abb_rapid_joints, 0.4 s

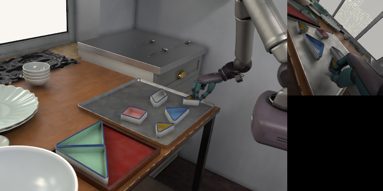R joints 32 48 -27 121 -82 -69 20, 392 -199 873, 24 10 -96, 89 38 26, 0, tips 15 39 124, 24 53 126, 6 54 125, -9 40 59, -21 39 54. Torso joints 712. Base. Camera 166 1032 1435, 33 -84 -42, -91 -40 8
MoveAbsJ [32.2,47.7,-26.9,121.1,-82.0,-68.6,20.4], vmax, fine, tool0;
g_MoveTo 0.0;
Set_thumb [14.9,39.2,123.9];
Set_index [23.7,53.4,125.5];
Set_middle [6.4,54.1,124.8];
Set_ring [-9.4,40.2,59.2];
Set_little [-20.8,39.4,53.6];
Set_torso [711.6];
Set_base [0.0,0.0,0.0];

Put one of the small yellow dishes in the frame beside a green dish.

MoveAbsJ [16.9,33.7,-21.7,135.9,-55.0,-54.3,21.2], vmax, fine, tool0;
Set_thumb [16.9,52.2,119.4];
Set_index [21.9,45.8,122.6];
Set_middle [6.2,48.3,122.0];
Set_ring [-10.4,41.1,56.4];
Set_little [-20.9,40.6,51.9];
Set_base [-0.1,-0.1,0.0];
